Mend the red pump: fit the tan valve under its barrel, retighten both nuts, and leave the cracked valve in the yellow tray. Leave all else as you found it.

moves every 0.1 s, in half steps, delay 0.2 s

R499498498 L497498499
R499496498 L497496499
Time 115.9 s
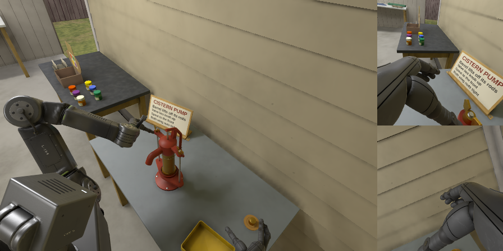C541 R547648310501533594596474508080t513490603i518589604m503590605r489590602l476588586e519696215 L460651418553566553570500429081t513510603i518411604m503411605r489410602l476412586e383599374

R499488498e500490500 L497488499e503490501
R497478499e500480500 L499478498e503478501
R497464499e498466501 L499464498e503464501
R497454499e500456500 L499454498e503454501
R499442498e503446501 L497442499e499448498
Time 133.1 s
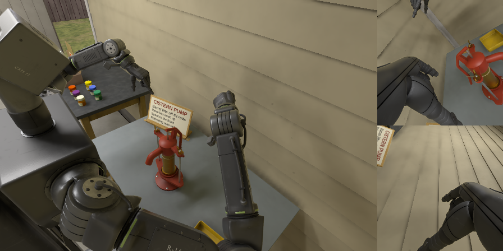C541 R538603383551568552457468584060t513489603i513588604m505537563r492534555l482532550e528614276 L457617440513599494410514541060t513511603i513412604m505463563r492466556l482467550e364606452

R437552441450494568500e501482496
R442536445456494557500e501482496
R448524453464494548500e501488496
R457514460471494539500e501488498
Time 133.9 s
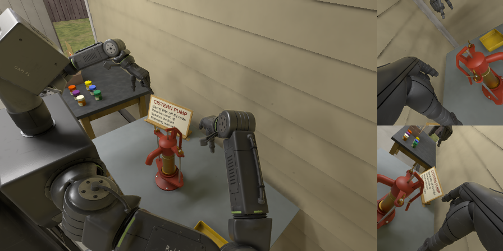C541 R520617367498599515466485593060t513489603i513588604m505537563r492534555l482532550e528609273 L457617440513599494410514541060t513511603i513412604m505463563r492466556l482467550e364606452

hold
hold
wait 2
R497498497
hold
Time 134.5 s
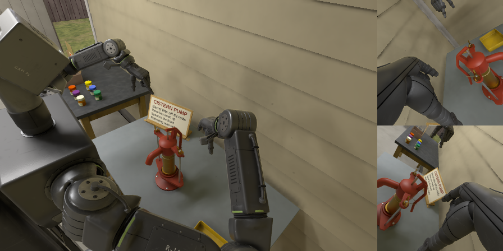C541 R519617367495599513466486593060t513489603i513588604m505537563r492534555l482532550e528609273 L457617440513599494410514541060t513511603i513412604m505463563r492466556l482467550e364606452

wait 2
R463528514t500504501i500496501 L509528461t500496501i500504501
R431558531t500510501i500490501 L519558425t500490501i500510501
R406580543t500512501i500488501 L529580400t500488501i500512501
R405582547t500513500i500491499 L531582399t500487500i500509499
R419576545t500512500i500492499 L532576413t500488500i500508499
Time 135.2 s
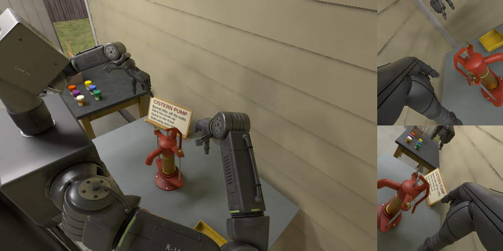C541 R515621369495599513466487593054t513493604i513583606m505537563r492534555l482532550e528610274 L459621435512599494410514541054t513507604i513417606m505463563r492466556l482467550e364607452

R438566542t500512500i500491500 L531564430t500488500i500509500
R460542530t500513500i500487500m500500499r500500499l501500499 L522542456t500487500i500513500m500500499r500500499l501500499
R480522515t500501500i500498500m501500500r500501500l501500500 L512520476t500499500i500502500m500501500
Rt500503500i500495500 Lt500497500i500505500
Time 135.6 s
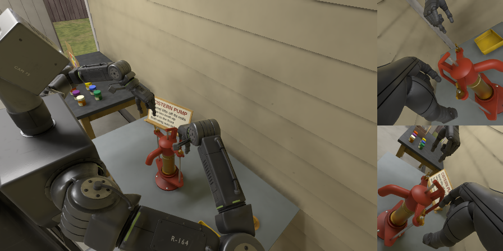C541 R501634377495599513466487593032t513509604i513570605m505537563r492534555l482532550e529617281 L464634420512599494410513541032t513491604i513430605m505463563r492466556l482467550e370613453

Rt500499500i500502500r500500501 Lt500501500i500498500
hold
Rm499500500 Lm500499500
R499516492 L505516509t500501500
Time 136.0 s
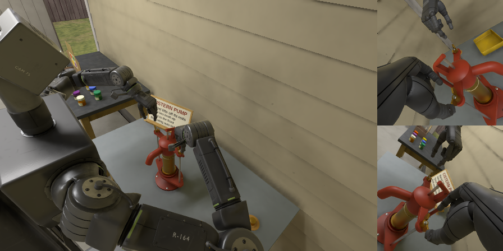C541 R499637379495599513466486593024t513514605i513564605m506537562r492534555l483532550e528619283 L466637417513599494410514541024t513486605i513436605m505464563r492466555l482467550e372615453

R498546483 L516546528
R496566476 L521564535
R496566479 L517566529
R499556486 L509558518
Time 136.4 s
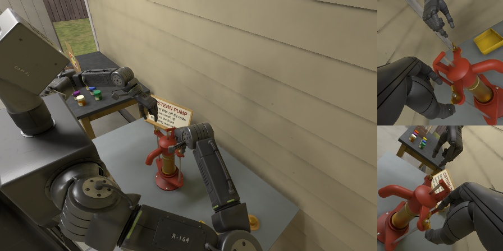C541 R499641377495599513466486593025t513514605i513566605m505537562r492534556l483532550e527621280 L468641420513599494410514541026t513487605i513434605m505463563r492466555l483467550e372618452

R498546493e494510488 L502550507
R501534496 L495536503
R508520493 L489518504
R515506491 L483506505
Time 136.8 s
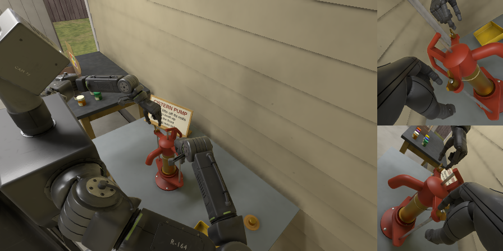C541 R499651375495599513466486593025t513514605i513566605m505537562r492534556l483532550e526623277 L469651423512599494410514541026t513487605i513434605m505463563r492466555l483467550e372621452

R519500492 L479500504
R521498496 L477498500
R520498501 L477498497
R519498505 L479498494
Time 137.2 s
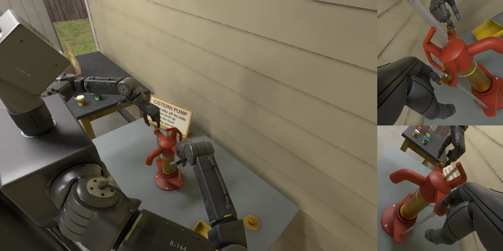C541 R501653375495599513466486593025t513514605i513566605m505537562r492534556l483532550e525623275 L467653424513599494410514541026t513487605i513434605m505463563r492466555l483467550e369620451

R517500508 L480500489
R518500512 L483500486
R520500514 L484500482i502505500
R520500516i496503500 L486500476i503508500
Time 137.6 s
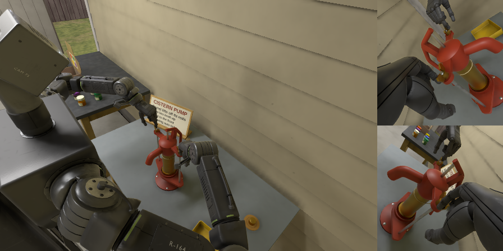C541 R503652375495599513465486593024t513514605i516564606m505537562r492534556l483532550e525622276 L464653424513599495410514541028t513487605i511430605m505463563r492466555l483467550e366618451

R519502521i494505500 L488498470i504511500
R518502519i493507500 L490498468i504514500
Ri493508500 Li504514500
Ri494506499 Li504511500
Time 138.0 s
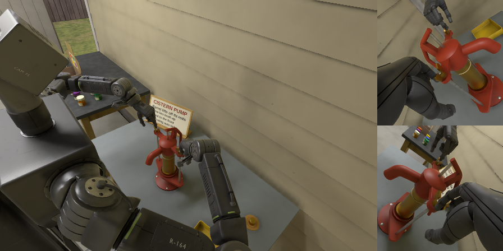C541 R506652379495599513465486593023t513514605i516562606m505537562r492534556l483532550e526623279 L463653422513599494409514539029t513487605i510429605m505463563r492466555l482467550e364618450

hold
hold
Ri498501499 Li500498500
Li500496500
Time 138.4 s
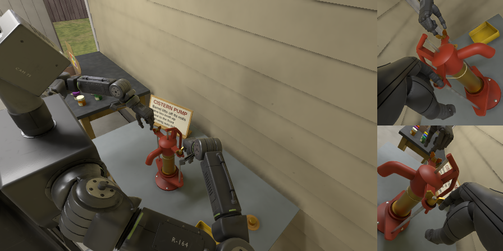C541 R507653379495599513466486593026t513514605i511567605m505537562r492534556l483532550e526623279 L461653419513599494410514541022t513487605i514442605m505463563r492466555l483467550e364617450

Li500495501
R495500506i499501500 L502500491i499493501
R490500515 L508500481i499492501
R481500523 L518500471i499492500
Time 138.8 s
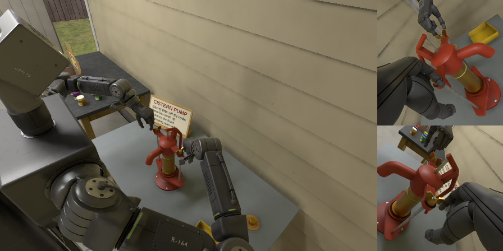C541 R507653379495599513466486593025t513513605i511567605m505537562r492534556l483532550e526623280 L462653420513599494410514541023t513487605i515441605m505463563r492466555l483467550e364618450

R470500527i500501501 L531500468i498492500
R459500519 L540498479i498493500e553522507
R452498499 L547498497i498494500
R455498476i501500500 L540498520
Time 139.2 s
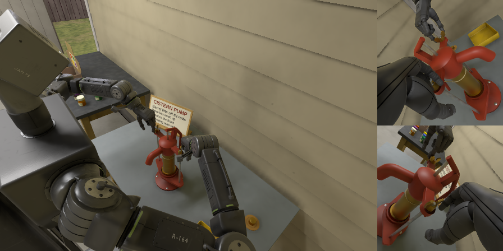C541 R504653383495599513466486593025t513513605i511567605m505536562r492534556l483532550e527625285 L465653416513599494410514541025t513487605i513436605m505463563r492466555l483467550e370621451

R466498460 L528498538
R485500452i501499500 L508498548
R506500451 L485498547
R527498460i502496500 L464498535i499501500
